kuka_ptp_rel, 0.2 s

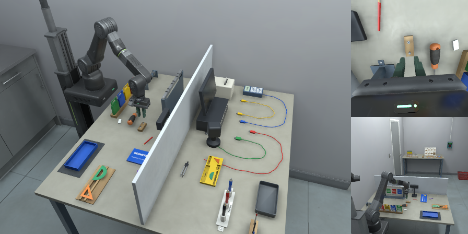R joints 20 48 72 0 60 -112, 579 -261 93, 0 0 -100, -100 -3 0, 22. Torso joints 485. Base. Camera 1281 -1401 1162, -30 71 -64, 93 36 -4

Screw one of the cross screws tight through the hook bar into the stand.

PTP_REL {A1 0.02, A2 1.12, A3 0.72, A4 0.00, A5 -1.85, A6 -0.01}
